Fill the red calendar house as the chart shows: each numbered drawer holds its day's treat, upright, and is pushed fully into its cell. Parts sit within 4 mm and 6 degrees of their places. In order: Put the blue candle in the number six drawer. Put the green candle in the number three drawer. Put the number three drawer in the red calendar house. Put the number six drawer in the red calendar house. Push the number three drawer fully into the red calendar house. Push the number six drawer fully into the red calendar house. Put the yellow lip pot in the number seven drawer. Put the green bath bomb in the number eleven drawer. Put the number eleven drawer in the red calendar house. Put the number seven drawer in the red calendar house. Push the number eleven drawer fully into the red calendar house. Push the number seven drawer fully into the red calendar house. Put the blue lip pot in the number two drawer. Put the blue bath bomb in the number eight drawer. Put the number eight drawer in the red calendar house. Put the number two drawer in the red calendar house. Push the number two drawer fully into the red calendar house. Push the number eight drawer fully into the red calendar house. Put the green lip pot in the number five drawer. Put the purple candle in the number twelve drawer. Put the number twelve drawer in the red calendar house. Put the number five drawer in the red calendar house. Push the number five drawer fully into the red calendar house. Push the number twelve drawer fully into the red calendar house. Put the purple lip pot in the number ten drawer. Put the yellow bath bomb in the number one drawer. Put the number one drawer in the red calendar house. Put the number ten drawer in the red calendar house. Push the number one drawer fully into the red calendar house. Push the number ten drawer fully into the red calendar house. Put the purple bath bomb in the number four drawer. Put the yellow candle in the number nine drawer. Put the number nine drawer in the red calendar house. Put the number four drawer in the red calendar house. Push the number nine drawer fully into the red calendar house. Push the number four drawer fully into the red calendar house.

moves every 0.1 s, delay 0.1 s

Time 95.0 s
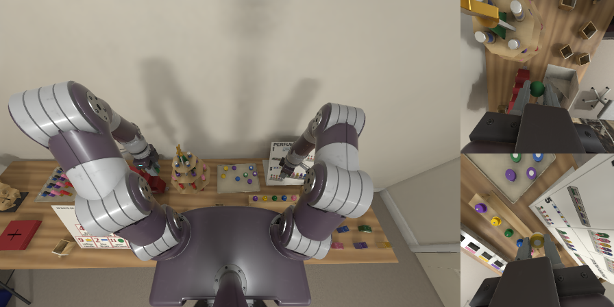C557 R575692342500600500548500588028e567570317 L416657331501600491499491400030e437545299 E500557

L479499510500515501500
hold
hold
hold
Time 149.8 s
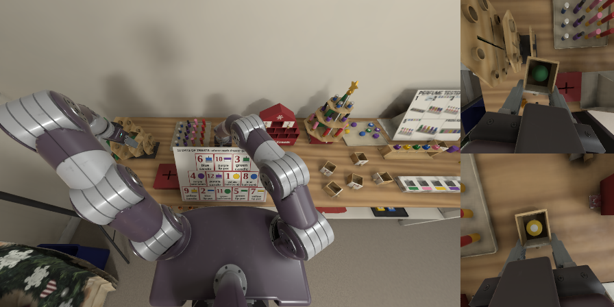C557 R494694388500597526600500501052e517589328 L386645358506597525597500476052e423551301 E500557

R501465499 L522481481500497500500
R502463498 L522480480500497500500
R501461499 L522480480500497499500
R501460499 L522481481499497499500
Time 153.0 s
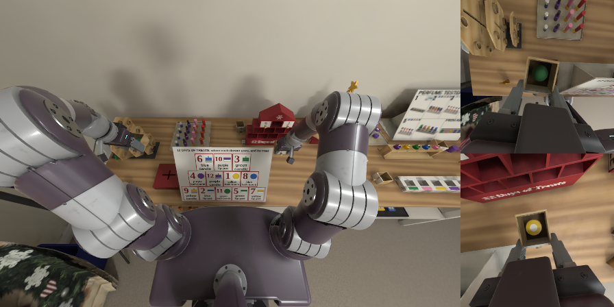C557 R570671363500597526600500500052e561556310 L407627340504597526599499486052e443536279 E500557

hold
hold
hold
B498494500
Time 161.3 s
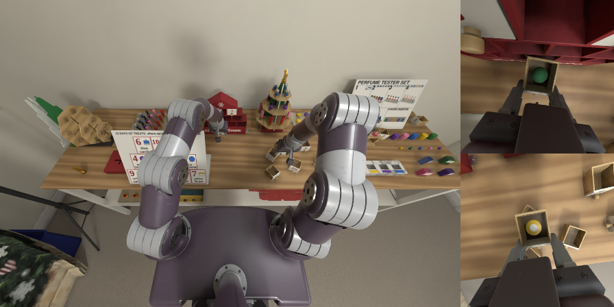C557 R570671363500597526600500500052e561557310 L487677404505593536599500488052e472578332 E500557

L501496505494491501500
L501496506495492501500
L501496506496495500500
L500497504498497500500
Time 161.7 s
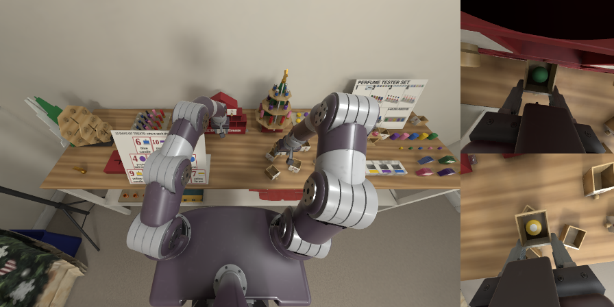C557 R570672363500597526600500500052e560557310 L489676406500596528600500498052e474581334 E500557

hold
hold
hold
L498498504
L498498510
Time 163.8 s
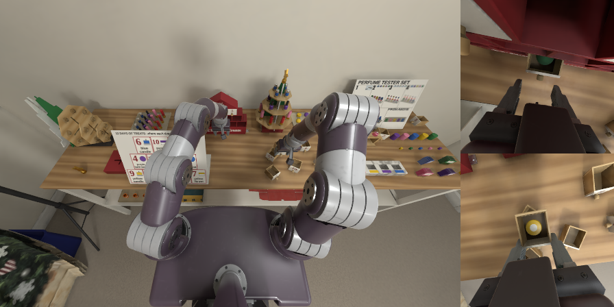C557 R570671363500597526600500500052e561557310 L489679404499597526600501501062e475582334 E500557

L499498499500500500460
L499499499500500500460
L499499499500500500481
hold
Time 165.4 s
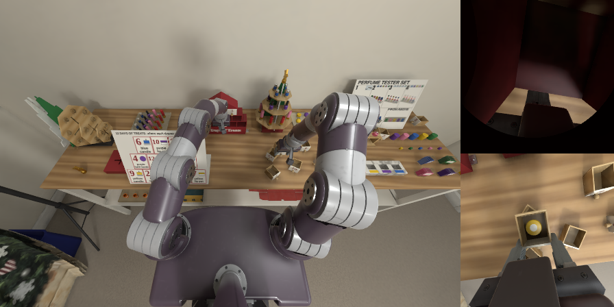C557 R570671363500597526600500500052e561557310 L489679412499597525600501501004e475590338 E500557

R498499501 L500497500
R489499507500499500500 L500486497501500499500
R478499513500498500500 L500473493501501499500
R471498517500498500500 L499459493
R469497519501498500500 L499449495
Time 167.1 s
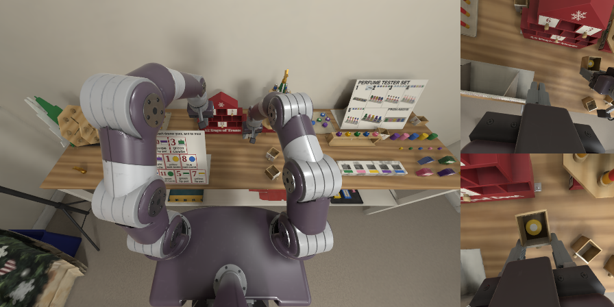C557 R528671392497597525599500511052e539568326 L473628375500596528600500500004e462541297 E500557

R487511515 L477479452
R496512513 L476482452
R500509508 L471490454
L466501459
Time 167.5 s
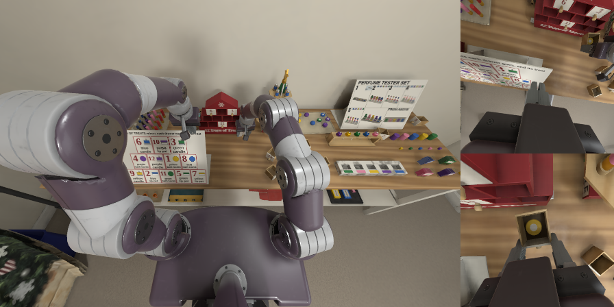C557 R522675399497597525599500513052e535576330 L463619355501596528600499500004e457534277 E500557

R501499499 L463517471
L463531484
L464540494
L465543499
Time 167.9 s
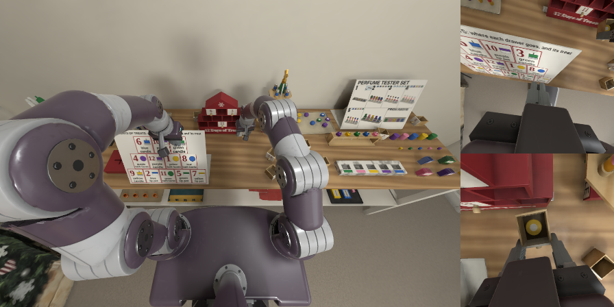C557 R522676400497596526599500513052e535577331 L448625344501596527600499500004e455534270 E500557

L465544500
L467543500
L474539499
L482535499
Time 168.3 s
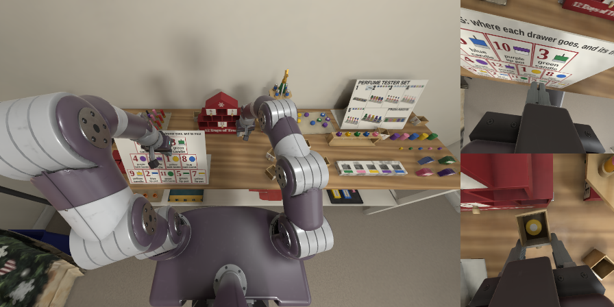C557 R522676399497597526599500513052e535577331 L434643344501597526600499500004e450538283 E500557

L491521499
L497507498
hold
hold
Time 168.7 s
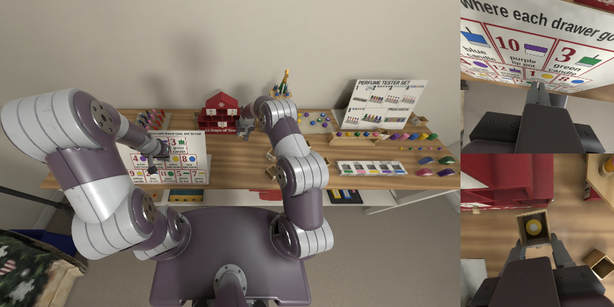C557 R522676399497597526599500513052e535577330 L429653344500597526600500500004e446542289 E500557

hold
hold
L501500499
L502500499
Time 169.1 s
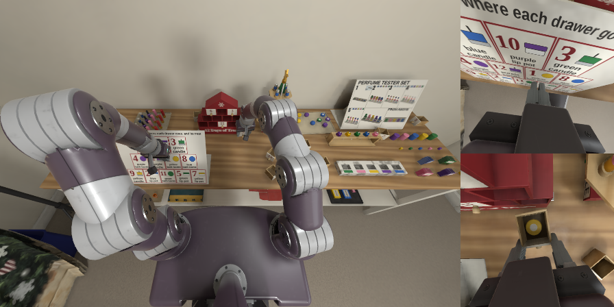C557 R522676399497597526599500513052e535577331 L429653344500596526600500500004e445542289 E500557

hold
hold
hold
R500500500503499501500
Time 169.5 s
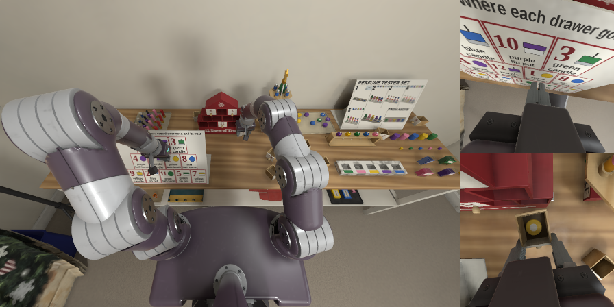C557 R522676399497597526599500513052e535577331 L429653344500596526600500500004e446542290 E500557

R501502501506499502500
R501502502507500502500
R501502502507500502500
R501501503506500501500
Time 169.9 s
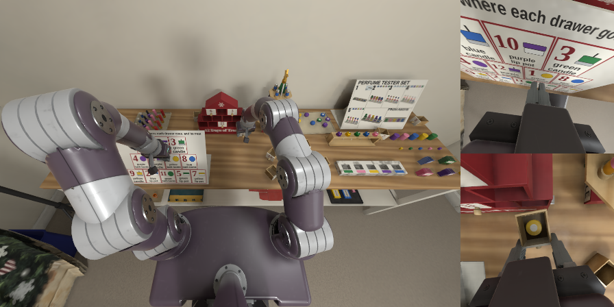C557 R522677400495595532599501514052e536576330 L429653344500596526600500500004e446542290 E500557

R501500504504500501500
R501500505
R501500505501500500500
R501499504501500500500
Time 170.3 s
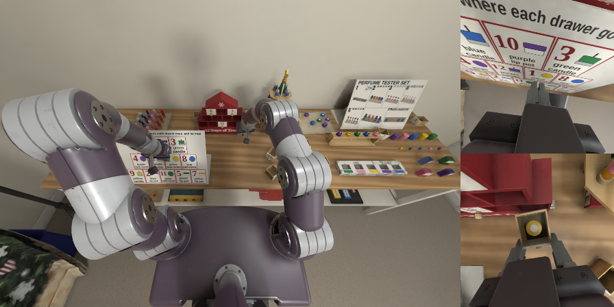C557 R523678402494593537599501514052e536577330 L429653344500596526600500500004e446542290 E500557

hold
R502500499
R503502499499501500500
R503502501498503500500
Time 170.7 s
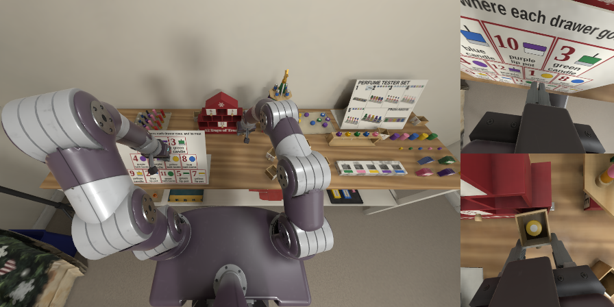C557 R523678403494592538599501514052e536577330 L429653344500596526600500500004e446542290 E500557

R501500502496505500500
R499498502494507499500
R497497504493508499500 L501499500
R497496506494507500500
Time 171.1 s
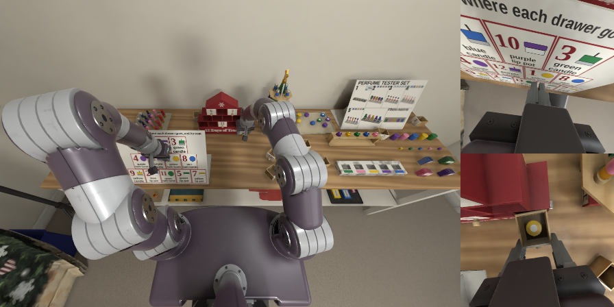C557 R523678405497595532600500507052e536579332 L430653344500596526600500500004e446542290 E500557

R497496505496506501500
R498497503
hold
R500498499500500500500
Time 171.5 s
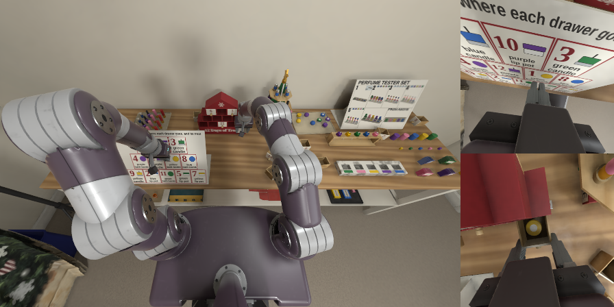C557 R521677406499596527600501500052e534582334 L429653344500596526600500500004e446542289 E500557

hold
hold
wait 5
R501498505
R501498512
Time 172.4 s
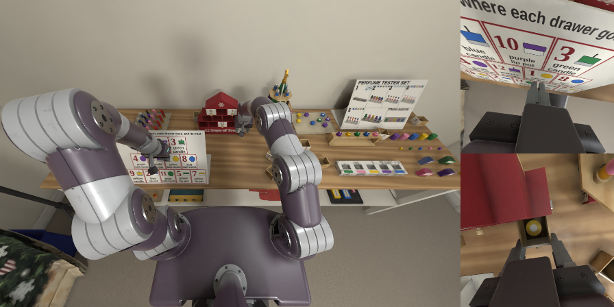C557 R521677406499596527600501500052e534582334 L429653344500596526600500500004e446542290 E500557

R501498516501500500500
R501499515
R501499509
R501499502501500500515
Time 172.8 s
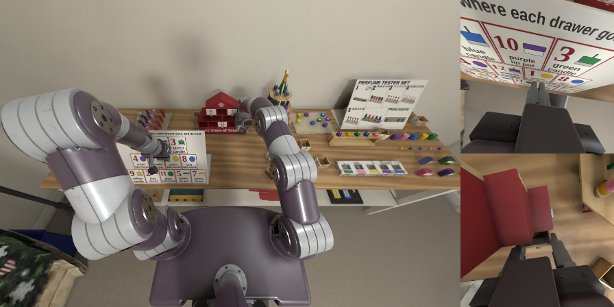C557 R521677412499596527600501500052e534587336 L429653344500596526600500500004e446542289 E500557

R501498499501500500510
hold
hold
R500500497
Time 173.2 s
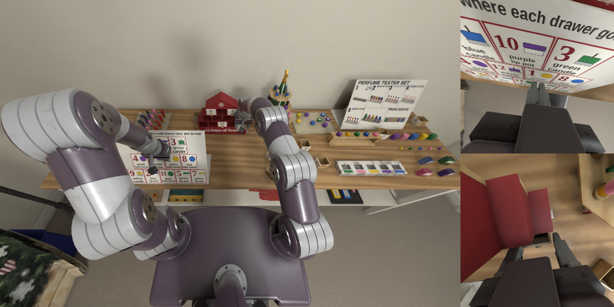C557 R522677413499596528600501500062e534588337 L429653344500596526600500500004e446542290 E500557

R500498489499500500500
R500497482498500500500
R501497485
R501498493
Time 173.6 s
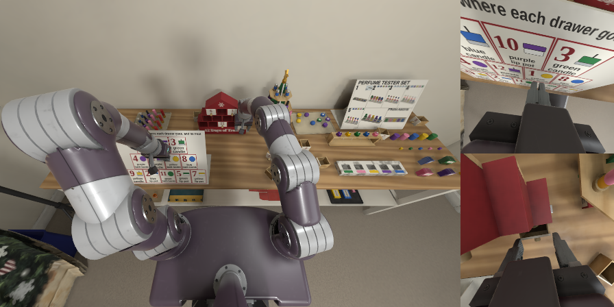C557 R521676408499596526600501500062e534584335 L429653344500596526600500500004e446542289 E500557

hold
R500499500500500500468
hold
hold
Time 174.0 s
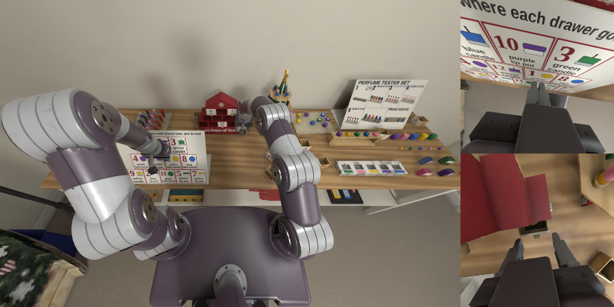C557 R521676408499597526600501500044e534583334 L429653344500597526600500500004e446542289 E500557

hold
R501499500
R501499504
R501499508
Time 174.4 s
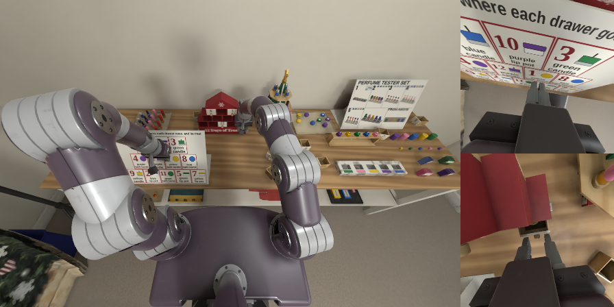C557 R521676408499597526600501500030e534583335 L429653344500596526600500500004e446542290 E500557

R501499510
R500499511
R500499511
R501499510
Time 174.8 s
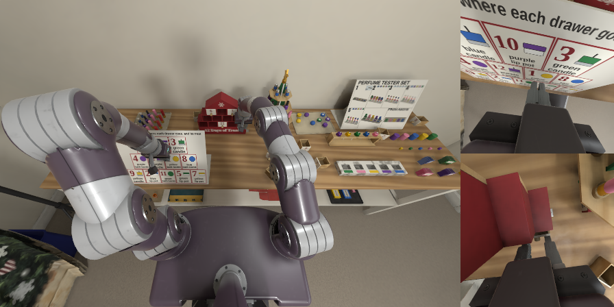C557 R521676413499597526600501500030e534587337 L429653344500596526600500500004e446542289 E500557

R501499507
hold
hold
hold
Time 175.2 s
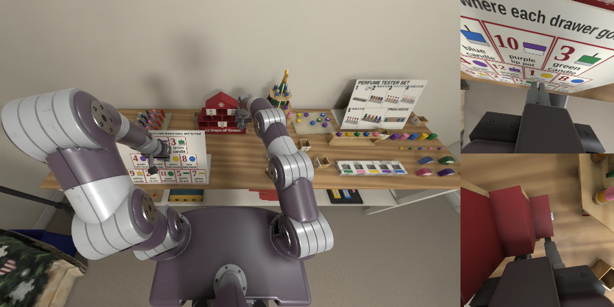C557 R521676415499597526600501500030e534591339 L429653344500596526600500500004e446542290 E500557

R500499491 L513492501499500500500
R503498480 L527485501498500500500
R514492471 L542486501497500500500
R525484468500501499500 L552492502497500500500
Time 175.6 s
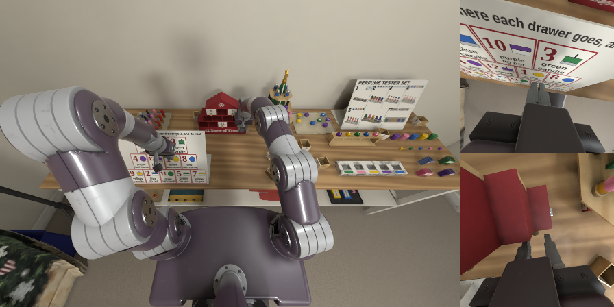C558 R522676410499597526600501500030e535586336 L437650345500597525600500500004e449540288 E500557

R533478466 L558495503496500499500
R536477465499500500500 L559497503495500499500
R537476465 L559499505495500499500
R538477465 L558503506495500499500
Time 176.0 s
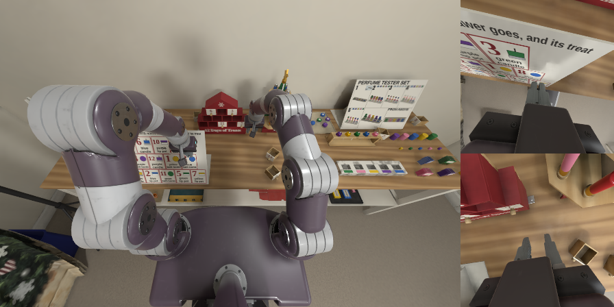C557 R535667397500596527600500500030e541570328 L460648347499598518600501501004e457539289 E500557

R537477465 L556509509495500499500
R537476465 L553516512494501499500
R537476464 L550524516493501499500
R537476465 L545530518493500498500
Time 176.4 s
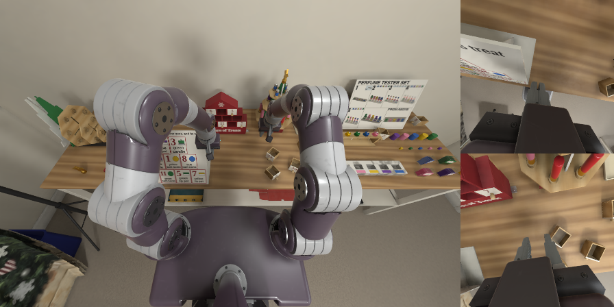C557 R550657383499596527600501500030e549557316 L482653352499599510600501501004e467544299 E500557

R537477465 L540536518494500498500
R536477466 L534540516495500499500
R531479470 L523540511497500499500
R526483475 L512537505498500499500
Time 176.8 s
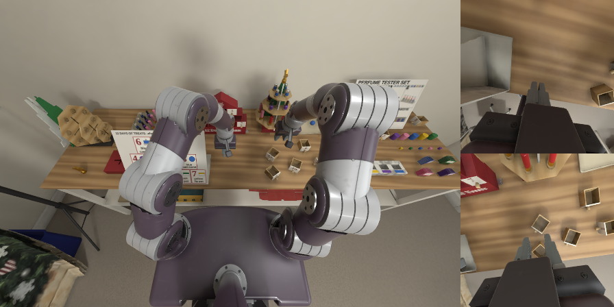C557 R565648369499596527600501500030e555547303 L498668359499600501600501501004e478557314 E500557

R515490484 L504524501
hold
hold
L499499500501500499500
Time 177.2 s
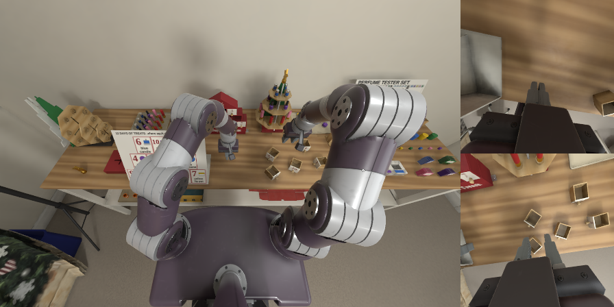C557 R571645364500597526600501500030e558544296 L500677360500600499600500501004e482566320 E500557

hold
hold
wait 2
L498499498
hold
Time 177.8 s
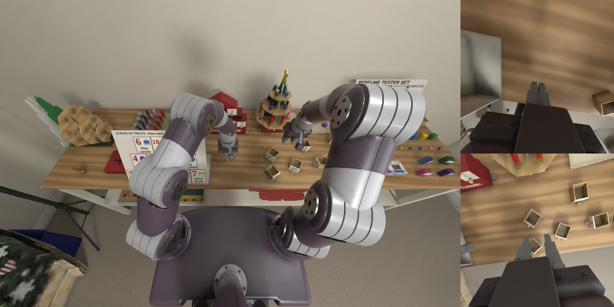C557 R571645364500597526600500499030e558544297 L500677360500600500600500501004e481565320 E500557

R498499499
hold
hold
hold
B501499500
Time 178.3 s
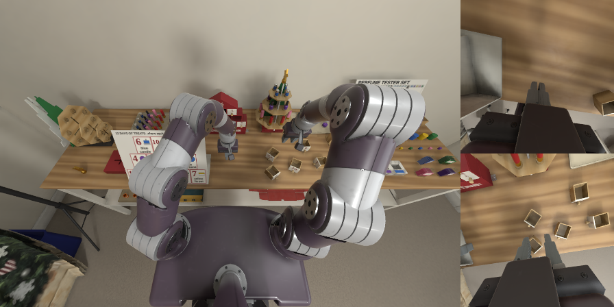C557 R570645364500597526600500499030e557544297 L500677360500600500600500501004e481565319 E500557

B502495500
R500499499 B505489500
B508483500
B511477500
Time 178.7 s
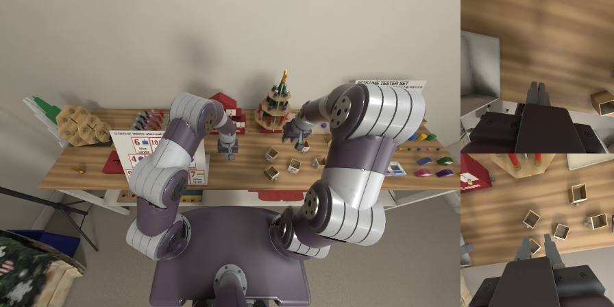C557 R571645364500597526600500499030e559544297 L500677360501600500600499501004e482565320 E500557

B513472499
B515467499
B518461499
B521456500
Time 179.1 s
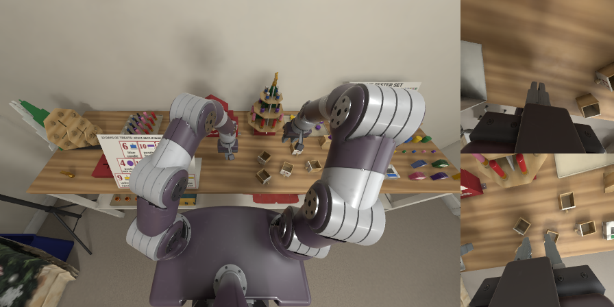C557 R571645364500597526600500499030e556544296 L500677360501600500600499501004e480565319 E500557

B523452500
B524448499
B526444499
B527441499
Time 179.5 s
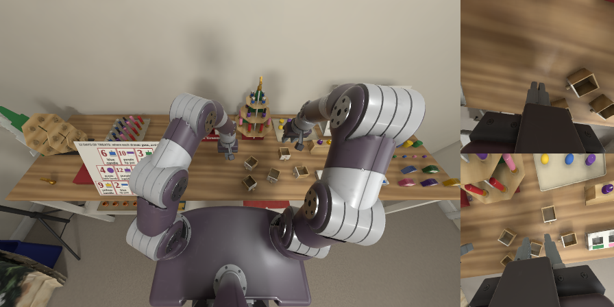C557 R571645364500597526600500499030e555544295 L500677360501600500600499501004e479565318 E500557

B529438499
B530435499
B531434499
B532431499
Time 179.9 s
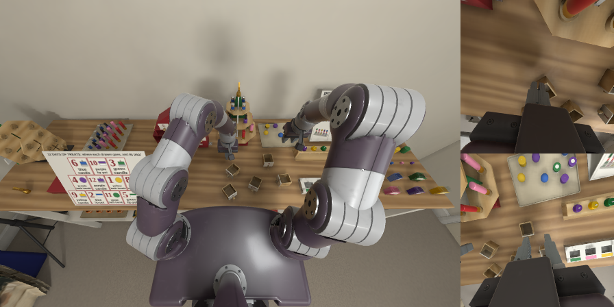C557 R571645364500597526600500499030e554544295 L500677360501600500600499501004e478565318 E500557

B533431499
B532431499
B532431499
B532431499
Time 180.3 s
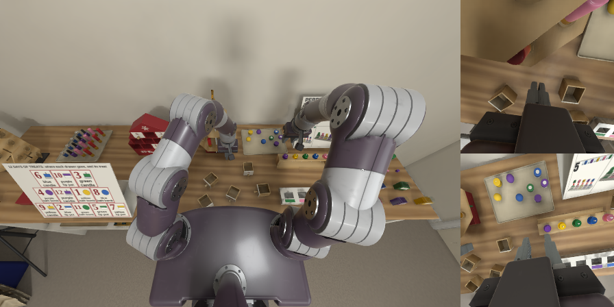C557 R571645364500597526600500499030e554544295 L500677360500600500600500501004e478565318 E500557

B532433499
B531434499
B530436499
B529438499
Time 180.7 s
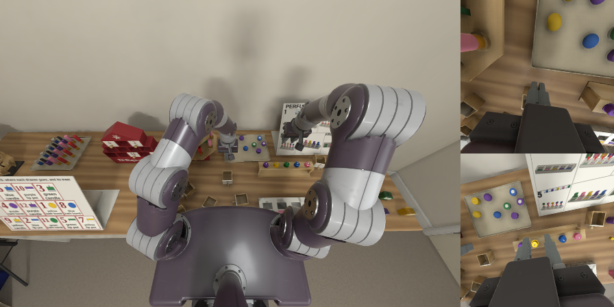C557 R570645364500597526600500499030e557544296 L499677360500600500600500501004e481565319 E500557

B527442499
B526445499
B523450499
B521454500
